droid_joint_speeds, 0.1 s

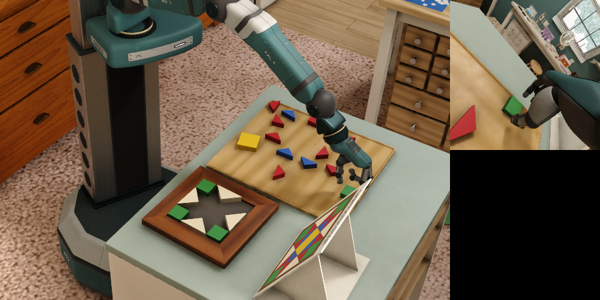R joints -21 68 55 18 -9, 768 284 51, 7 -8 -99, 88 48 2, 29, tips 15 16 124, 15 77 125, 7 44 74. Torso joints 644. Base. Camera 1789 -756 1352, -64 41 -65, 51 86 4

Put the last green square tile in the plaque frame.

[0.00, 0.17, -0.12, -0.05, 0.00, 0.70, 0.000, 0.000, 0.000, 0.000, 0.000, 0.000, 0.000, 0.000, 0.000, 0.000, 0.000, 0.000, 0.00]
